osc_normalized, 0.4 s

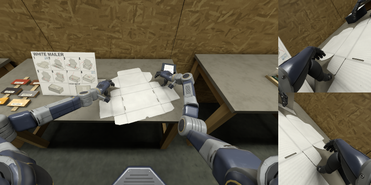R 735 -160 35, 35 29 -89, 68 57 45, 69, tips 15 5 124, 21 90 125, 4 89 125, -12 90 122, -28 92 108. L 634 208 34, 44 -14 -89, -84 27 -47, 69, tips 13 -5 124, 21 -90 126, 4 -89 125, -12 -90 122, -28 -92 108. Base. Head 0 48. Camera 112 1 591, 67 0 -74, 0 -100 0

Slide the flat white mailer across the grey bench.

[-0.270, -0.102, -0.010, 0.008, -0.004, -0.118, -0.48, -0.002, -0.006, 0.000, 0.000, 0.000, 0.000, 0.000, 0.000, 0.000, 0.000, 0.000, 0.000, 0.000, 0.000, 0.000, 0.010, -0.046, -0.001, -0.002, 0.006, -0.087, -0.46, 0.007, 0.005, 0.005, 0.000, 0.000, 0.000, 0.000, 0.000, 0.000, 0.000, 0.000, 0.000, 0.000, 0.000, 0.000, 0.000, 0.000, 0.000, 0.000, 0.000]
